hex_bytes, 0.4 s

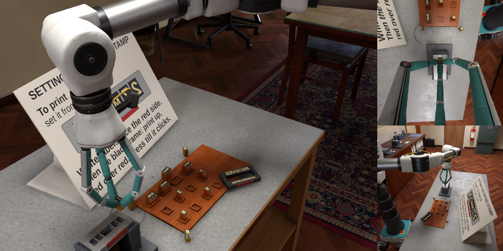R -131 510 533, 6 100 2, 41 -1 -91, 6, tips 0 -12 199, 12 7 199, -3 2 198. Base. Camera 650, 0 55 84, 100 0 0

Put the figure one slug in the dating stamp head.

7F77FE82B7FA7F9812FFF800800800800800800800800800800800800
